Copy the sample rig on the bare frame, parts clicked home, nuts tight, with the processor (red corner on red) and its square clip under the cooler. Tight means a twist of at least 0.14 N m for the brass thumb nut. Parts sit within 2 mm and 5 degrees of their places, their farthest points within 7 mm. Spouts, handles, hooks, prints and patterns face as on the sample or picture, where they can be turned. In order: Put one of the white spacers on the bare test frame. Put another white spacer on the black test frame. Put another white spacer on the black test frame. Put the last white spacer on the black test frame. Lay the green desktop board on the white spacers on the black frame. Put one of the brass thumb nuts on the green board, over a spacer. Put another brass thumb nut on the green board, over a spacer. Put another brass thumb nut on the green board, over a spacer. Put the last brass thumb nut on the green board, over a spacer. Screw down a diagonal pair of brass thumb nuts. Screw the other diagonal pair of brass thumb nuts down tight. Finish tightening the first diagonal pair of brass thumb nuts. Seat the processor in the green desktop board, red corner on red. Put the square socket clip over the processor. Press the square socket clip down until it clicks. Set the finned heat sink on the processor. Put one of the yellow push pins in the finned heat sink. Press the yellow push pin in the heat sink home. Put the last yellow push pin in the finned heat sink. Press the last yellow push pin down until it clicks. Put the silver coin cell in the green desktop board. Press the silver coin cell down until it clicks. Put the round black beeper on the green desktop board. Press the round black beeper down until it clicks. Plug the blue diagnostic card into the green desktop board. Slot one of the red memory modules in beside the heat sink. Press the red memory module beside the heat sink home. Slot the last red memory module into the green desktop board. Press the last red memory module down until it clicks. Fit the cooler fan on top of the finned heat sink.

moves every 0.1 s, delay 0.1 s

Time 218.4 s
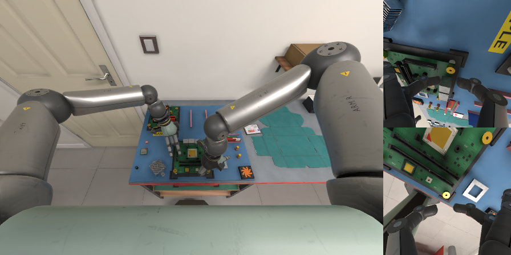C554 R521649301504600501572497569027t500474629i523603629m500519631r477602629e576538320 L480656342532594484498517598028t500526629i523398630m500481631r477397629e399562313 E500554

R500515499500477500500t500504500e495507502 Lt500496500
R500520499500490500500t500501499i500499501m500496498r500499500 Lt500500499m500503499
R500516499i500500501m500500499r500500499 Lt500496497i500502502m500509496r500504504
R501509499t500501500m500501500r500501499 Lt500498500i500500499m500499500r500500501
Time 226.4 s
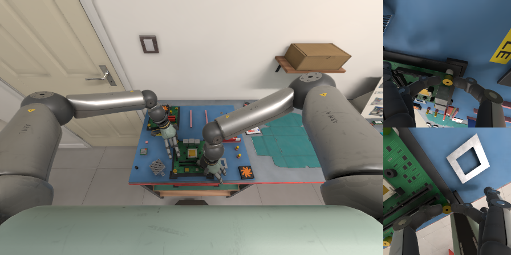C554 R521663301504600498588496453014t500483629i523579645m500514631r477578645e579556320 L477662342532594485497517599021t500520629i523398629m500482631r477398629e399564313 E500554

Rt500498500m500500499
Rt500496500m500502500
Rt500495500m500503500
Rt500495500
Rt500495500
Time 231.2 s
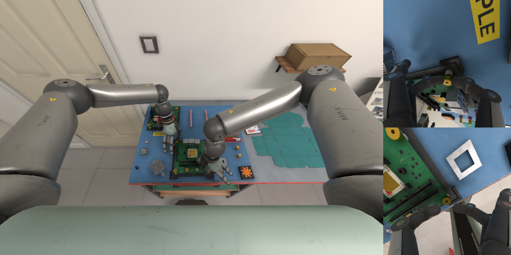C554 R521656301504600498588496453022t500479629i523601631m500519630r477603629e580551320 L477662342519594471549517586012t500517629i523422645m500487631r477422645e414559319 E500554

L501499498499504500500
L501499498499503500500
hold
hold
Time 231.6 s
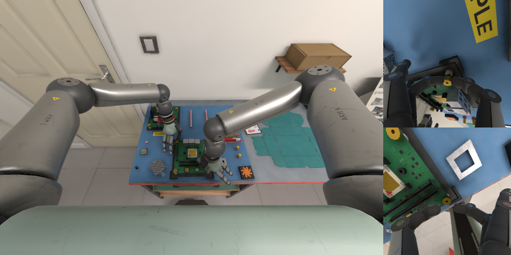C554 R521656301504600498588496453022t500479629i523601631m500519630r477603629e580551320 L477662342518594470553517583012t500517629i523422645m500487631r477422645e416559320 E500554

hold
R500493499 Lt500490495m500517490
R500487500501503500500 Lt500500499m500501500
R500487505501516499500 Lt500501500m500500501
R500491510502530498500e499491500 L501498498m500499500e504501502
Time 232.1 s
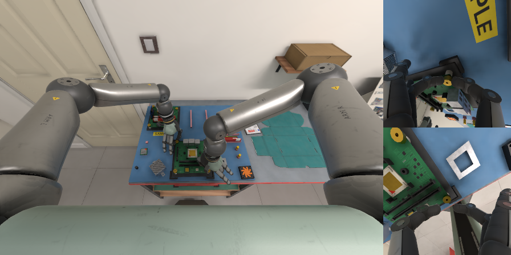C554 R521653301504600499587496451022t500479629i523601631m500519630r477603629e580549320 L477662342518594470553517583013t500517629i523422645m500487631r477422645e416559320 E500554

R499495514502542497500e492485502 L500495499t500501500e502497501
R498498516502549496500e490491502 L500490499t500501500m500499499
R498499517502552496500e493499501 L500484499t500505499i500498499m500495499r500498499
R499500515501551495500e492494502 L500480499t500503500i500487493r500487493
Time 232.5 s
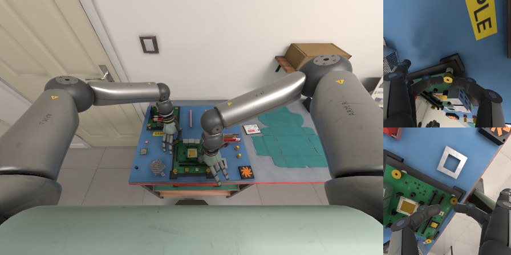C554 R520651307507600499546496411022t500479629i523601631m500519630r477603629e578545320 L477660342517594469553517583015t500519629i523422645m500486631r477422645e415557320 E500554

R499499516500551495500e493494502 L500481499t500502500i500486492r500484491
R499499517499553495500e497498501 L500484498500498500500i500484490r500485491
R499500517498552496500e499496500 L500489490501488500500t500499500i500487491r500488491
R499500518498552496500e503500500 L499490481501475500500i500490493r500490492
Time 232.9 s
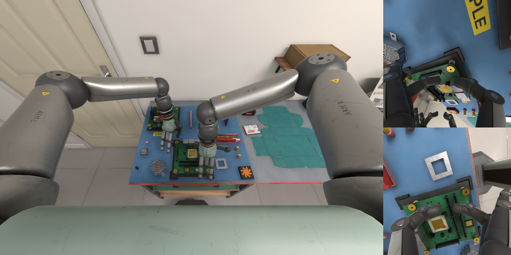C554 R520652315511599492471495405022t500479629i523601631m500519630r477603629e575544321 L477653342518594470552517584023t500521629i523409638m500481631r477408638e413554320 E500554

R499498517497551496500e509508499 L498493473501464500500i500493494
R500499516496552496500e514515499 L499498467501456500500
R500500516496551498500e517516496 L500500466502453500500i500498498r500498498
R501500518495552499500e520515496 L501499466502451500500
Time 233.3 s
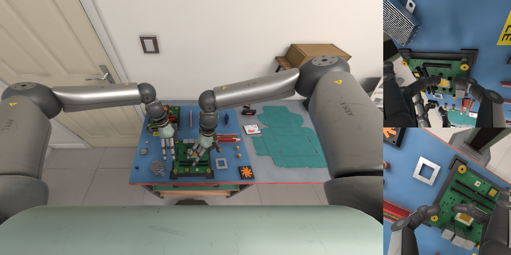C554 R520651322506598481412496453022t500479629i523601631m500519630r477603629e579546320 L477650332530594483506515599022t500521629i523400631m500481631r477399630e395558311 E500554

R502500517495552500500e523516494 L502499466501452500500
R502499517495551500500 L503499467501452501500
R502500515496547501500 L503499469501455501500
R501501512497541502500 L502499472501460501500
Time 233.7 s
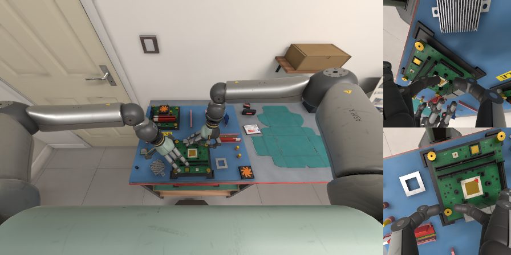C554 R520651330489596476404496528022t500479629i523601631m500519630r477603629e588553318 L478650319532594509440513579022t500520629i523398629m500481631r477398629e384564302 E500554

R501502510498532502500 L502499476501465501500e525504518
R500505509498521501500 L502500479501468501500e536501524
R500508508499513501500 L502501480500471501500e544495528
R500509506500508501500 L501503482500475501500e550487529
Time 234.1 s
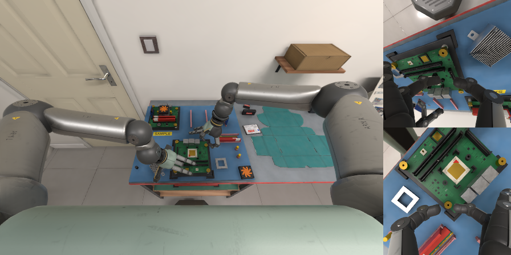C554 R519653335476595481429496570022t500479629i523601631m500519630r477603629e596559314 L478650308522594526407512536022t500520629i523398629m500481631r477398629e393567309 E500554

R500509503 L500508484500482501500e545486523
R500508500 L500512487500489501500e534493513
R499505498 L500512492e517497506
R499501499 L499509496e505498501
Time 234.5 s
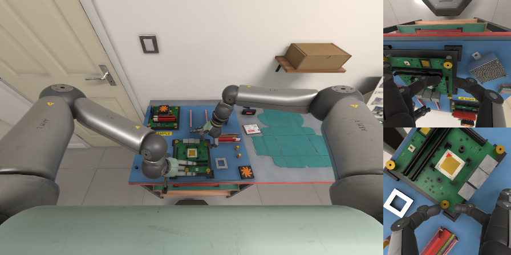C554 R519657337474595482434496575022t500479629i523601631m500519630r477603629e596561313 L478653302513594530401511510022t500520629i523398629m500481631r477398629e411562318 E500554

Le499499499
L499501499
hold
L500499499500499500500
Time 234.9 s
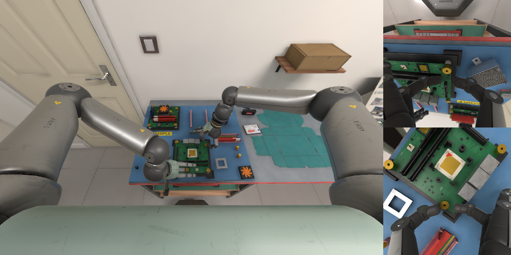C554 R519657337474595482434496575022t500479629i523601631m500519630r477603629e596562313 L478656301513594530401511509022t500520629i523398629m500481631r477398629e413562319 E500554

hold
hold
R500502498500501499500 L502502497
R500506497 L504506495e506502503
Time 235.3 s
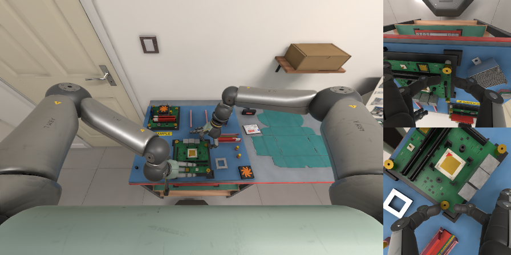C554 R519657337474595482434496575022t500479629i523601631m500519630r477603629e596561313 L478656301513594530401511508022t500520629i523398629m500481631r477398629e413562319 E500554

R501510497499500499500 L504510495e507501503
R501511498 L503511496e504502502
R500510499 L501510497e499504500
R499507499 L500507498e496505499
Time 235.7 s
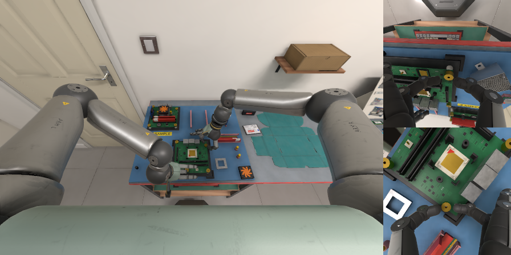C554 R520662336475595481434497575022t500479629i523601631m500519630r477603629e594564313 L479660300513594530401511508022t500520629i523398629m500481631r477398629e416563320 E500554

R499503499 L500503499500500499500e495502498
hold
hold
hold
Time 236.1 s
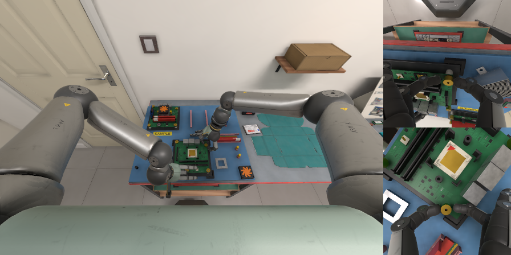C554 R520663336475595481434497575022t500479629i523601631m500519630r477603629e594565313 L479662300513594530401511508022t500520629i523398629m500481631r477398629e416564319 E500554

hold
hold
hold
hold
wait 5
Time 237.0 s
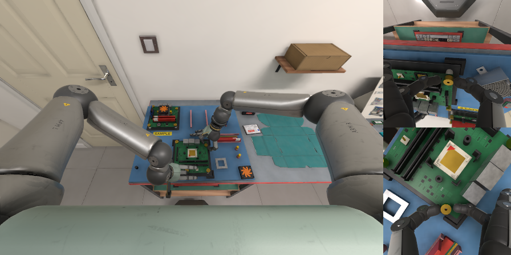C554 R520663336475595481434497575022t500479629i523601631m500519630r477603629e594565313 L479662300513594530401511508022t500520629i523398629m500481631r477398629e416564319 E500554

hold
hold
hold
hold
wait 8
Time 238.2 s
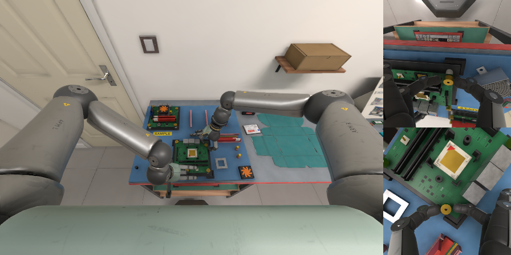C554 R520663336475595481434497575022t500479629i523601631m500519630r477603629e594565313 L479662300513594530401511508022t500520629i523398629m500481631r477398629e416564319 E500554

Rt500501500i500502498m500499500 Lm500501500
Rt500504500m500496500 Lt500496500m500505500
Rt500505499m500495500 Lt500495500
Rt500500499m500495500 Lm500505500
Rm500495500 Lt500501500m500505500
Rt500501499i500502498m500498499 Lm500505500
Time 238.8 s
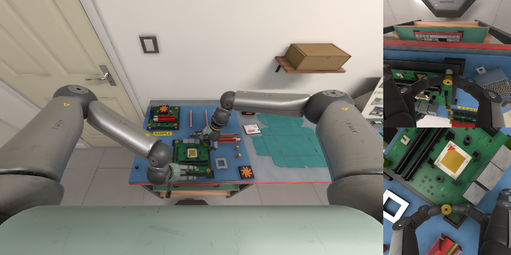C554 R520663336475595481434497575016t500481629i523600631m500515631r477603629e594565313 L479662300513594530401511508016t500518629i523398629m500485631r477398629e416564319 E500554

Rt500510495i500499500m500487492r500496503 Lt500499499m500502499
Rt500517490i500497502m500478484r500494505 Lt500491495i500503503m500513492r500503503
Rt500520487i500495504m500474479r500494505 Lt500485491i500506505m500520485r500506505
Rt500516490i500495504m500477483r500494505 Lt500485491i500506505m500519486r500506505
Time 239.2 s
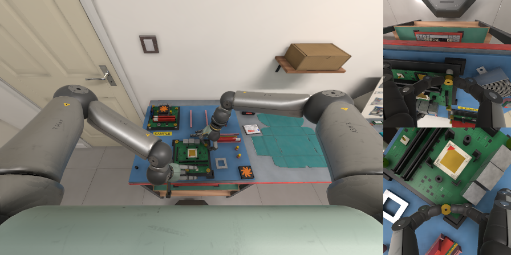C554 R519663336475595481434497575013t500482628i523597634m500513630r477600631e594565313 L479662300513594530401511508013t500519629i523398630m500488631r477398629e416564319 E500554

Rt500516491i500496503m500476484r500494505 Lt500486493i500506505m500518489r500506505
R500498500500507500500i500497502r500493505 L500499499500507500500t500489495i500506505m500514492r500506505
R500498500500516500500r500493504 L500499498500517500500i500507505r500507505
R501499500500522500500t500518489m500474481r500493504e512504493 L499500498500523500500t500488494i500507505m500515491r500507505
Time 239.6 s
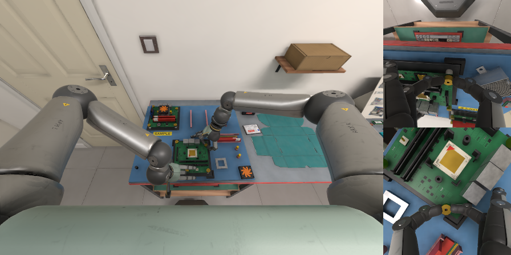C554 R519663336474595483437497578012t500483628i523590639m500513630r477593637e595565313 L479662300514594530401511512013t500518629i523405635m500488631r477405635e414564319 E500554

R501499499499524500500t500519488i500498501m500473479r500493504 L499500498500525499500t500488493m500516490r500507504
R501499499499523499500i500497501r500493504 L499500498499525499500t500486491i500505503m500519487r500506504
R501499499500523499500i500497502r500493504 L500500498499525500500t500484490i500503502m500522484r500505503
R501499499500519500500i500496502r500494503 L500500498500526500500t500482489m500525482r500505503e479493489
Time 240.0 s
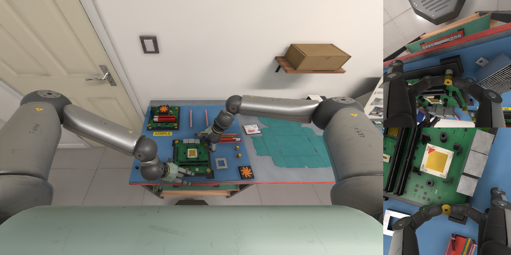C554 R520664337470595492466497594012t500483629i523587641m500513630r477585642e601568309 L479662300524594523411511545013t500518629i523412640m500488631r477413641e398563312 E500554

R501499499499513500500i500495503r500495502 L500500498500525500500t500480487i500502501m500527479r500503501
R501499499499509500500i500497501 L500500499500525500500t500479486i500501500m500528477r500502501
R501499499500507500500i500497501 L500500499500525499500r500502501
R501499499500505500500 L500500499500521499500i500502501r500503501
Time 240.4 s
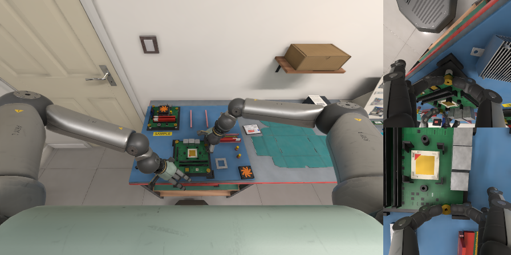C554 R520664337469595499488497599012t500483629i523583643m500513630r477578645e604570307 L479662300530594513434511574013t500518629i523415642m500488631r477418643e391560308 E500554

R501499499499504500500i500496502 L500500498500514500500i500504502r500502501
R501499499499503500500 L501500498500509501500
R501499499500502500500 L501500498499507500500r500502501e503494503
R501499499500502500500 L501500498499506500500i500503501
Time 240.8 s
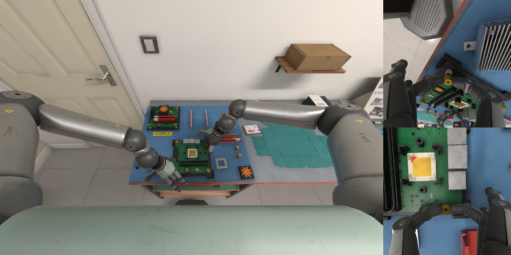C554 R520664337469595501495497600012t500483629i523580644m500513630r477577645e605570306 L478662300533594506453511588013t500518630i523418643m500488631r477419644e389559307 E500554

L501500498500505500500
hold
L501500498500502500500i500502501r500501500
hold
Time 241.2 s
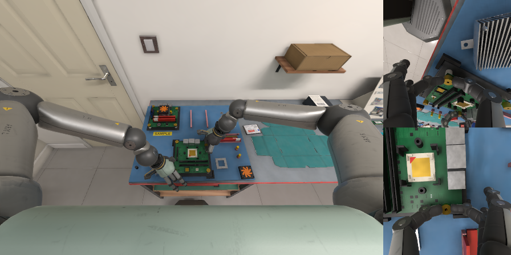C554 R520663337469595502496497600012t500483629i523578645m500513630r477577645e605570306 L478662300533594503459511591013t500518630i523421644m500488631r477421645e389557307 E500554

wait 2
Rt500513493m500480487 Lt500486491m500521486
Rt500503499m500494498 Lt500497498m500506497
Rt500499500m500500501 Lt500501500m500500501
Rm500501500 Lm500499500
Rt500499499 Lt500501500m500498500
Rt500499499m500501499 Lt500501500m500498500
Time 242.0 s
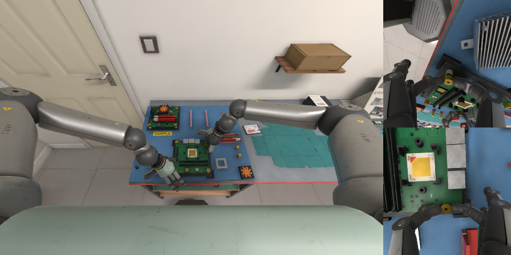C554 R520663337469595501496497600016t500481629i523578645m500514631r477577645e605570306 L478662300533594503460511591015t500520630i523422645m500487631r477422645e389557307 E500554

R500499499t500497499m500502499 Lt500504500m500495500
Rm500503499 Lt500505500i500489494m500494500r500490495
Rm500502500 Lt500504500i500486492r500484491
Rt500500501i500510495m500502500r500510495 Lt500501500i500486492r500482489
Rt500501500i500514492r500514492 Lt500498500i500487491r500485490
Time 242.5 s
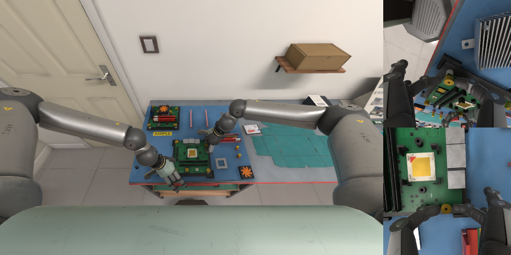C554 R520663337469595501496497600021t500479628i523578645m500517630r477577645e605570306 L478662300533594503460511591024t500523629i523415641m500482631r477415642e389557308 E500554

Ri500517489r500518490 Lt500497500i500489492r500490492
R500499499500494500500t500501500i500515489r500516490 L500498499i500491493r500493495
R499500499500477500500i500511491r500512492e490490509 L500494499i500494495
R499500500500462500500i500507494r500506495 L500488499m500501499
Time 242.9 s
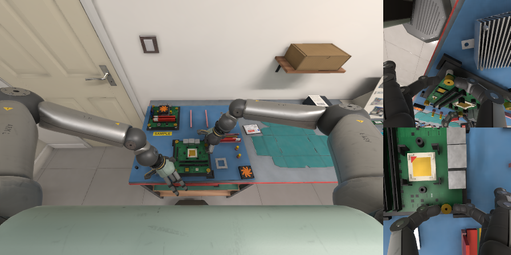C554 R520663337469595500493498600021t500479628i523595635m500518630r477596635e605570306 L478662300533594503460511591023t500522629i523401632m500481631r477400631e389557308 E500554

R499499500501456500500i500504497 L500483500r500499499
R499499499501461500500r500502498 L499483500i500499499
R499498499500477500500 L500489499
R500499499500492500500t500501500
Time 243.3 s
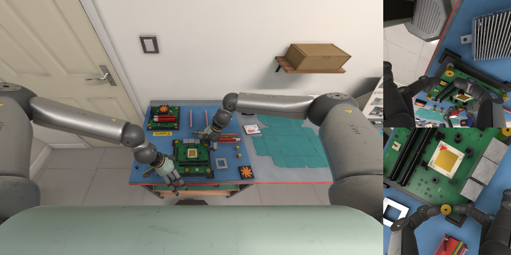C554 R520663336474595483439497579021t500479629i523603629m500518630r477602630e596565313 L478656300533594503460511591022t500521629i523398629m500481630r477398629e389553307 E500554

Rr500503498
hold
R500499499500501500500r500502498
hold
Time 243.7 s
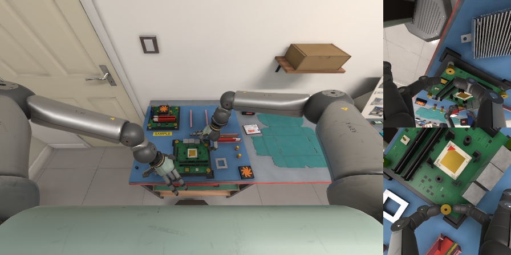C554 R520663336475595481434497575020t500480629i523602629m500518630r477602630e594565314 L478655300533594503460511591022t500521629i523398629m500481630r477397629e388552307 E500554

hold
Rm500498500
Rm500495500
hold
Rm500495500
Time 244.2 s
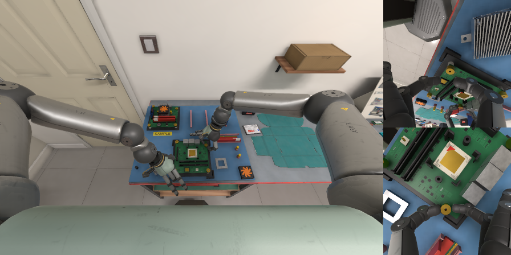C554 R520663336475595482434497575018t500480629i523602629m500515630r477602629e594565313 L478655300533594503460511591022t500521629i523398629m500481630r477397629e389553307 E500554

Rm500495500
Rm500499499
Rt500509495i500498502m500488492r500497503
Rt500516491i500495504m500478484r500494505
Rt500519488i500492506m500473479
Rt500518489i500493505m500474480r500494505
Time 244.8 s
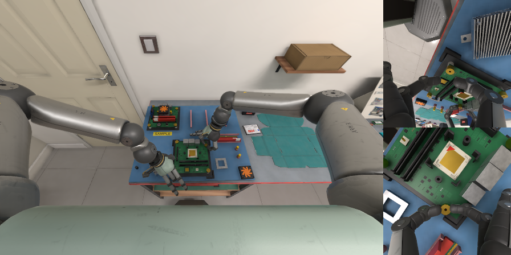C554 R519663336475595481434497575012t500482628i523601631m500512629r477600631e594565313 L478655300533594503460511591022t500521629i523398629m500481630r477397629e389552307 E500554

Rt500519489i500494505m500473480r500494505
Ri500493504r500493505
Ri500493504m500472479
R500499499500501500500i500493504r500496503
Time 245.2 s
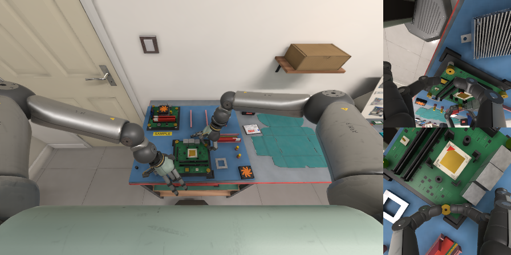C554 R520663336475595482434497575012t500483628i523593637m500512630r477593637e594565313 L478655300533594503460511591022t500521629i523398629m500481630r477397629e389552307 E500554

R500499499500502500500i500493504r500495503
R500500499500504500500i500493504
R500500499500505500500i500493504r500498501
R500499499500505500500i500494503r500498501
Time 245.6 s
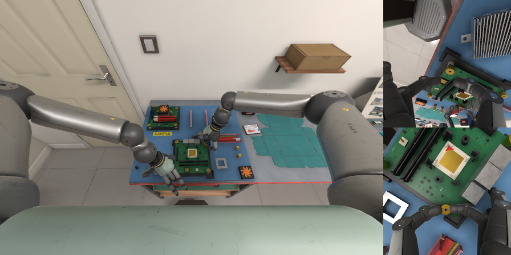C554 R520663336474595483437497577012t500483629i523584642m500512630r477587641e595565313 L478655300533594503460511591022t500521629i523398629m500481630r477397629e389553307 E500554

R500500499500504499500r500497501
R500500499500503499500
R500500499500502500500r500497502
Rr500496502
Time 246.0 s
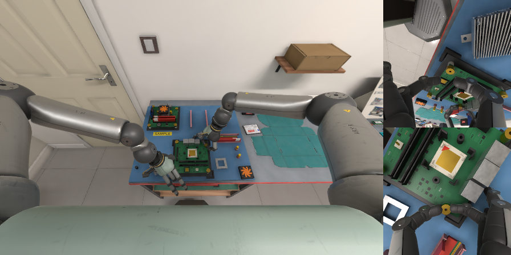C554 R519663336474595484441497581012t500483629i523578645m500512630r477583643e596566312 L478655300533594503460511591022t500521629i523398629m500481630r477397629e388553307 E500554

hold
Rr500499500
Rr500499500
Rr500498500
hold
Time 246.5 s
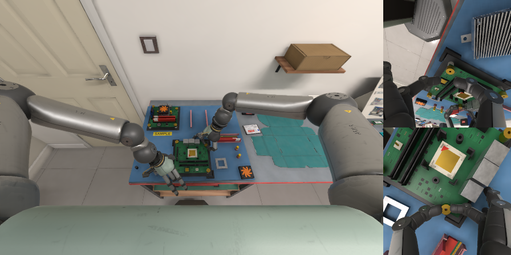C554 R520663336473595485442497582012t500483629i523578645m500512630r477580644e597566312 L478655300533594503460511591022t500521629i523398629m500481630r477397629e388553307 E500554

R500500499499503500500
R500499499499511500500
R501499499500519500500e509502495
R501499499500522500500
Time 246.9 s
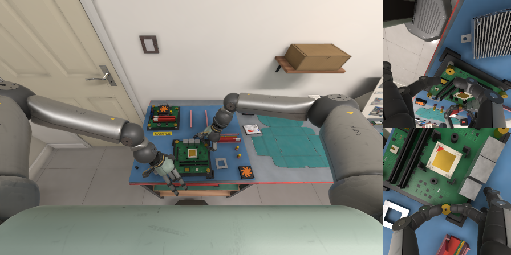C554 R520663336472595487452497587012t500483629i523578645m500512630r477577645e598566311 L478655300533594503460511591022t500521629i523398629m500481630r477397629e389552307 E500554

R501499499500520500500
R501499499500515500500
R501500499499511500500
R501500499499508499500
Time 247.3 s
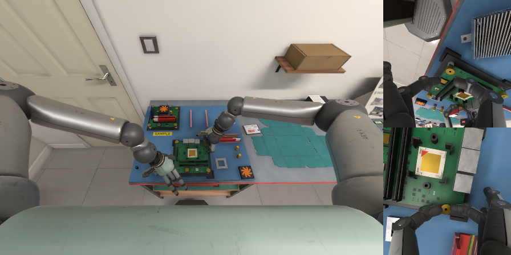C554 R520663337469595495476497597012t500483629i523578645m500512630r477577645e603568308 L478655300533594503460511591022t500521629i523398629m500481630r477397629e389553307 E500554

R501499499500506499500
R501500499500505500500
R501500499500504500500
R501500499500503500500
